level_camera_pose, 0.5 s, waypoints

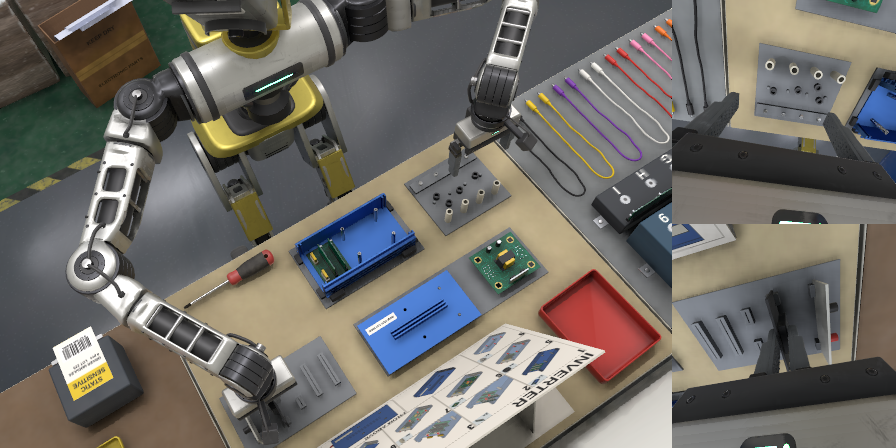R -193 1111 229, 0 100 0, -85 0 -53, 12. L 211 1034 678, 0 100 0, -87 0 -49, 110. Base. Camera 1155, -6 89 46, 100 7 0
R452778307500600500415500447012 L553759420500600500413500451110 B500500500

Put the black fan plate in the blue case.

R452768308500600500415500447000 L553759419
